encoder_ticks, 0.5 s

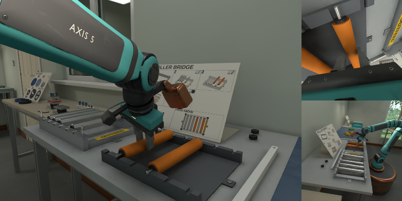R joints 1 -25 130 10 49 17, 492 18 42, 44 12 -89, 32 90 28, 31. Camera 14 -207 248, 91 39 -16, 39 -92 -1
2062,1766,3533,2161,2601,2236,31

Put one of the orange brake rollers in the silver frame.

2062,1762,3528,2186,2600,2225,0
